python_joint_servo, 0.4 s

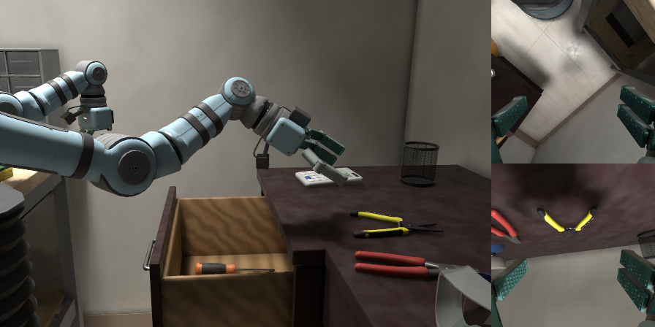R joints 61 9 55 -36 -74 50, 647 -441 349, 50 -68 -54, 84 54 9, 120. L joints 68 0 46 0 -114 0, 552 211 267, 0 0 -100, 0 100 0, 120. Torso joints 181. Camera -46 -790 554, 74 62 -25, 64 -77 1
right.servo_j([1.069, 0.158, 0.953, -0.627, -1.296, 0.872])
right.gripper.move(0.120)
left.servo_j([1.195, -0.001, 0.799, -0.001, -1.994, 0.000])
left.gripper.move(0.120)
torso.move(0.181)

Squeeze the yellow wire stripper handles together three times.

right.servo_j([1.079, 0.158, 0.953, -0.626, -1.303, 0.865])
left.servo_j([1.202, 0.000, 0.801, -0.001, -2.003, -0.001])
torso.move(0.139)
